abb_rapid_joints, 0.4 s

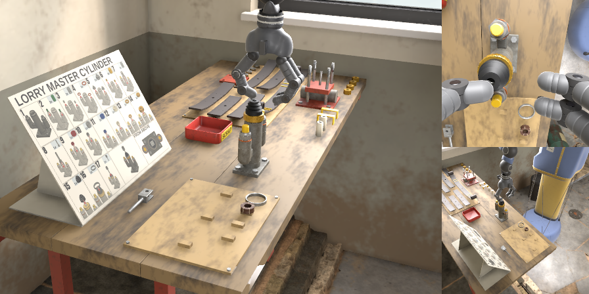R joints 123 31 -125 115 -64 18 10, 697 -154 188, 0 -1 -100, -93 36 0, 45, tips 0 -35 160, 15 32 161, -15 32 161. Torso joints 684. Base. Camera 775 1105 629, 2 -91 -41, -100 -3 2
MoveAbsJ [122.8,30.7,-125.2,114.8,-63.9,17.9,10.5], vmax, fine, tool0;
g_MoveTo 44.8;
Set_thumb [0.0,-35.0,159.9];
Set_index [15.2,32.2,160.6];
Set_middle [-15.2,32.2,160.9];
Set_torso [684.2];
Set_base [0.0,0.0,0.0];

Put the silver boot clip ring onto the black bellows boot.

MoveAbsJ [118.5,23.9,-123.1,111.0,-62.6,16.9,17.9], vmax, fine, tool0;
g_MoveTo 50.9;
Set_thumb [0.0,-37.5,160.9];
Set_index [15.2,36.3,162.2];
Set_middle [-15.2,36.4,162.5];
Set_torso [685.8];
Set_base [-0.1,-0.1,0.0];
